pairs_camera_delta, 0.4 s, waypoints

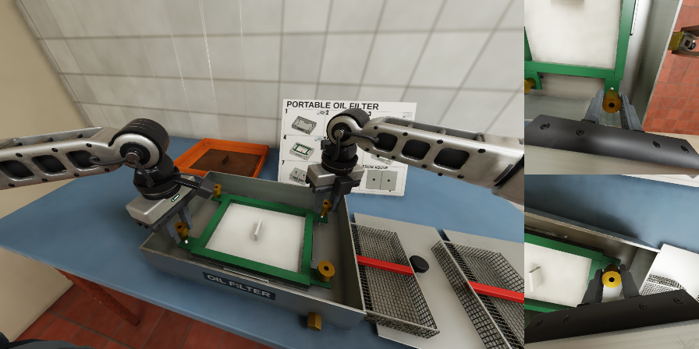R 160 82 446, 0 82 58, 97 -13 19, 28. L -177 123 383, 0 81 58, -38 54 -75, 28. Base. Head 19 36. Camera 402, 0 -81 -58

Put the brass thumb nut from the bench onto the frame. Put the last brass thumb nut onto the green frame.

R: position x=+0 y=+0 z=+0 grip=-10 | L: position x=+2 y=+3 z=+0 rotation rx=-0.2 ry=-0.1 rz=+0.2 grip=-28 | base forward=+0 left=+0 turn_left=+0.0
